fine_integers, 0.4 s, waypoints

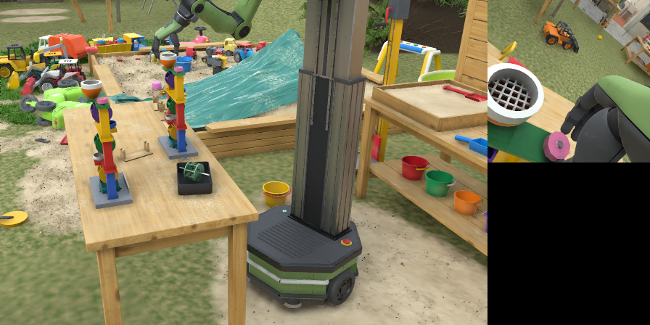R 463 -328 331, -4 -7 -100, 84 -55 0, 31, tips 14 21 124, 21 66 125, 4 67 126, -13 69 121. Base. Camera 1552 1247 776, -62 -66 -42, -73 68 1
46283,-32770,33092,27244,14721,-1147,3076,1398,2085,12437,2088,6650,12533,414,6671,12559,-1273,6891,12144,0,0,0

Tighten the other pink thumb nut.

46420,-31705,33192,24700,17321,-2429,0,1814,5211,11516,1991,5125,12000,409,5850,12224,-1272,6247,12164,11,0,-1
